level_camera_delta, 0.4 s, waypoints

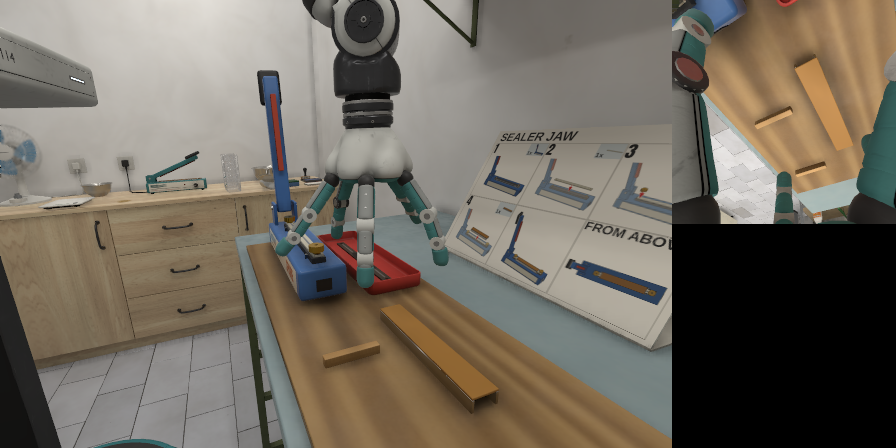R 38 139 405, 0 100 0, 47 1 -88, 158, tips 0 -90 147, 113 -37 129, 53 73 147, -52 72 147, -106 -34 136. Camera 266, -1 25 97, 100 4 0

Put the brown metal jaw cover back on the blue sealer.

R519502475499450499500i499500500m500499500r500500500l496499496
